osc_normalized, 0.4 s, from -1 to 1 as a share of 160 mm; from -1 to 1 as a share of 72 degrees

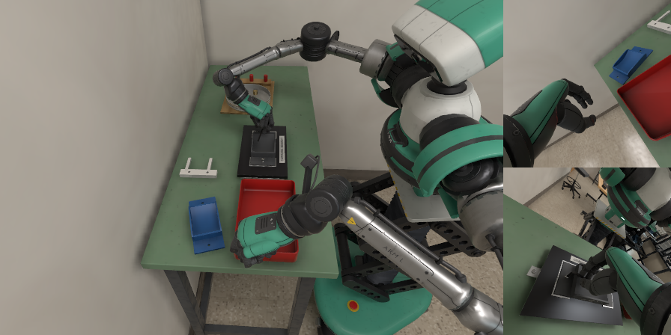R 477 -185 76, -9 1 -100, -98 20 9, 0, tips 15 38 124, 24 53 125, 6 53 125, -10 43 56, -22 41 51. L 464 332 168, 0 1 -100, -100 1 0, 21, tips 15 -29 124, 24 -65 125, 6 -64 125, -10 -40 66, -22 -39 60. Base. Camera 448 622 695, 6 -70 -71, -100 -7 -2

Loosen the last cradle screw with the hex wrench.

[0.010, -0.004, 0.054, 0.001, 0.000, -0.045, 1.00, 0.000, 0.000, 0.000, 0.000, 0.000, 0.000, 0.000, 0.000, 0.000, 0.000, 0.000, 0.000, 0.000, 0.000, 0.000, 0.000, 0.000, 0.000, 0.000, 0.000, 0.000, 0.57, 0.000, 0.000, 0.000, 0.000, 0.000, 0.000, 0.000, 0.000, 0.000, 0.000, 0.000, 0.000, 0.000, 0.000, 0.000, 0.000, 0.000, 0.000]
